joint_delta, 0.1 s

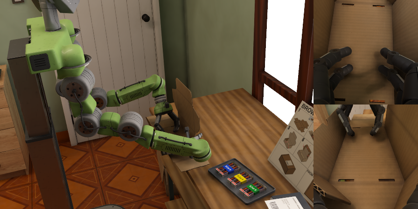R joints 21 5 63 4 106 -130 20, 501 -134 808, -5 91 -40, 100 5 1, 126, tips 18 -101 127, 18 102 129, -18 91 136, -18 -92 135. L joints -8 -16 58 63 73 -117 57, 484 -5 808, 4 -57 -82, -100 -7 0, 50, tips 18 33 147, 18 -33 147, -18 -33 147, -18 33 146. Torso joints 649. Base. Camera 39 -1624 1842, 21 86 -46, 96 -28 -8

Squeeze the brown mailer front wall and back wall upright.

R501504499498499501504500t500506505i500492506m500495502r500505502 L500502489497496510489501t500500500i500500500m500498501r500500501 B500500500
